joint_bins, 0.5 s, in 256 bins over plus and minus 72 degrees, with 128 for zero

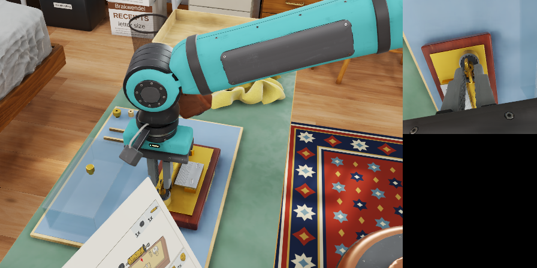R joints -19 7 102 0 70 98, 683 209 98, 0 0 -100, 98 18 0, 13. Camera 429 680 662, 27 -71 -65, -93 -37 2

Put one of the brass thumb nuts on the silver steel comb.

140 136 114 128 134 84 76
